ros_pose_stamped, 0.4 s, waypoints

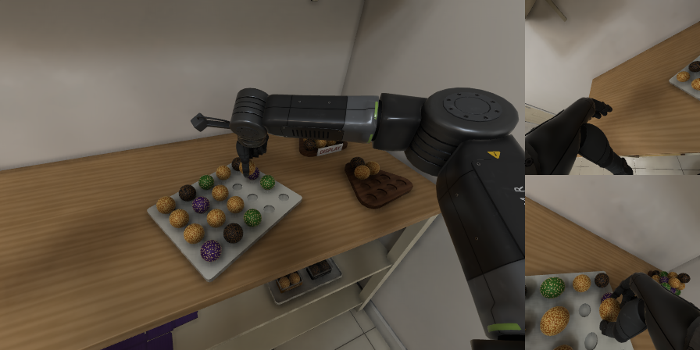R 617 -111 88, 0 0 -100, 97 -23 0, 25, tips 15 18 125, 15 72 126, 7 43 70, -10 40 62, -21 40 55. L 317 284 242, 0 0 -100, -88 -48 0, 96, tips 15 12 123, 21 -106 124, 4 -106 125, -13 -107 122, -28 -104 102. Base. Head -15 33. Camera 138 -20 453, 75 -21 -63, -25 -97 3
right_pose: {position: {x: 0.6165, y: -0.1111, z: 0.0883}, orientation: {x: 0.784, y: 0.621, z: 0.002, w: 0.001}}
right_gripper: {position: 0.0247}
right_thumb: {thumb_x: 0.0150, thumb_y: 0.0180, thumb_z: 0.1246}
right_index: {index_x: 0.0148, index_y: 0.0720, index_z: 0.1255}
right_middle: {middle_x: 0.0065, middle_y: 0.0435, middle_z: 0.0700}
right_ring: {ring_x: -0.0097, ring_y: 0.0402, ring_z: 0.0618}
right_little: {little_x: -0.0207, little_y: 0.0396, little_z: 0.0554}
left_pose: {position: {x: 0.3173, y: 0.2835, z: 0.2423}, orientation: {x: 0.860, y: -0.510, z: 0.001, w: 0.001}}
left_gripper: {position: 0.0960}
left_thumb: {thumb_x: 0.0151, thumb_y: 0.0120, thumb_z: 0.1231}
left_index: {index_x: 0.0211, index_y: -0.1057, index_z: 0.1242}
left_middle: {middle_x: 0.0040, middle_y: -0.1062, middle_z: 0.1253}
left_ring: {ring_x: -0.0125, ring_y: -0.1069, ring_z: 0.1215}
left_little: {little_x: -0.0281, little_y: -0.1044, little_z: 0.1022}
base: {forward: 0.0000, left: 0.0000, turn_left: 0.000}
head: {pan: -0.255, tilt: 0.570}

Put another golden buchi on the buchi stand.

right_pose: {position: {x: 0.5998, y: -0.2099, z: 0.0997}, orientation: {x: 0.857, y: 0.515, z: -0.001, w: -0.002}}
right_gripper: {position: 0.0101}
right_thumb: {thumb_x: 0.0157, thumb_y: 0.0265, thumb_z: 0.1237}
right_index: {index_x: 0.0158, index_y: 0.0630, index_z: 0.1235}
right_middle: {middle_x: 0.0065, middle_y: 0.0435, middle_z: 0.0650}
right_ring: {ring_x: -0.0096, ring_y: 0.0411, ring_z: 0.0570}
right_little: {little_x: -0.0206, little_y: 0.0397, little_z: 0.0520}
left_pose: {position: {x: 0.3179, y: 0.2825, z: 0.2421}, orientation: {x: 0.860, y: -0.510, z: 0.001, w: 0.001}}
base: {forward: 0.0000, left: -0.0001, turn_left: 0.000}
head: {pan: -0.257, tilt: 0.570}
